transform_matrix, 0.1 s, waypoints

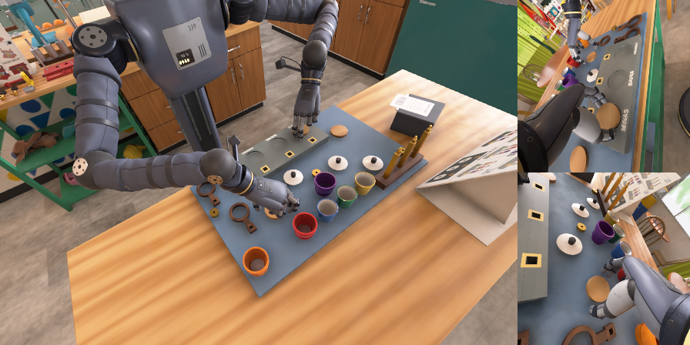R 595 -82 33, 1 0 -100, 64 77 0, 70, tips 15 4 125, 24 90 125, 6 89 125, -10 40 66, -21 39 59. L 431 175 53, 1 0 -100, -57 82 0, 53, tips 15 -13 125, 24 -81 125, 6 -81 126, -10 -42 56, -22 -42 51. Base. Camera 860 -269 589, -54 32 -78, 61 78 -10
right matrix: -0.767 0.642 0.005 0.595 0.642 0.767 0.001 -0.082 -0.003 0.004 -1.000 0.033; gripper: 0.070; thumb: 0.015 0.004 0.125; index: 0.024 0.090 0.125; middle: 0.006 0.089 0.125; ring: -0.010 0.040 0.066; little: -0.021 0.039 0.059
left matrix: -0.821 -0.572 0.007 0.431 -0.572 0.821 0.000 0.175 -0.006 -0.004 -1.000 0.053; gripper: 0.053; thumb: 0.015 -0.013 0.125; index: 0.024 -0.081 0.125; middle: 0.006 -0.081 0.126; ring: -0.010 -0.042 0.056; little: -0.022 -0.042 0.051
base: 0.000 0.000 0.000

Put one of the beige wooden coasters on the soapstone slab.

right matrix: -0.758 0.653 0.010 0.595 0.653 0.758 0.003 -0.081 -0.006 0.009 -1.000 0.027; gripper: 0.047; thumb: 0.015 0.016 0.125; index: 0.024 0.079 0.125; middle: 0.006 0.078 0.125; little: -0.021 0.039 0.060
left matrix: -0.824 -0.567 0.008 0.439 -0.567 0.824 -0.001 0.186 -0.006 -0.005 -1.000 0.074; gripper: 0.069; thumb: 0.015 -0.004 0.125; index: 0.024 -0.090 0.125; middle: 0.006 -0.089 0.126; ring: -0.010 -0.041 0.060; little: -0.021 -0.041 0.054
